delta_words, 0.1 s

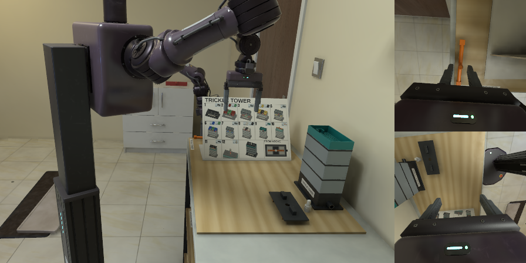R 160 250 960, 0 100 1, -100 0 -7, 94. L 78 507 1497, 22 98 0, 2 0 -100, 34. Base. Camera 584, 2 34 94, 100 -5 0

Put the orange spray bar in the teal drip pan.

R right 0 L right 1 down 25 cw 1
